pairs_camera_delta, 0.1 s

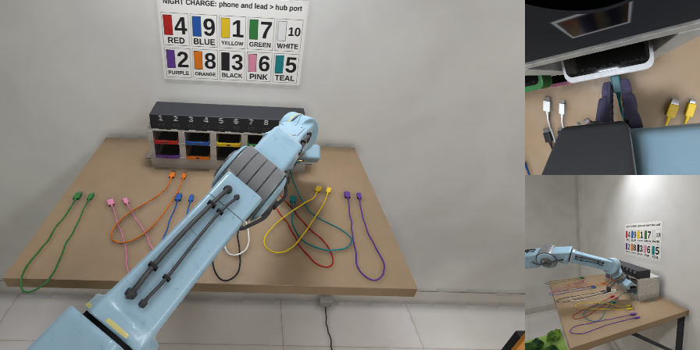R 75 -38 1045, -6 34 94, 100 5 4, 11. Camera 609, 5 -83 -56

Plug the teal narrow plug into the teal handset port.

position x=+0 y=-3 z=+5 rotation rx=+1.1 ry=+0.1 rz=-0.2 grip=-11
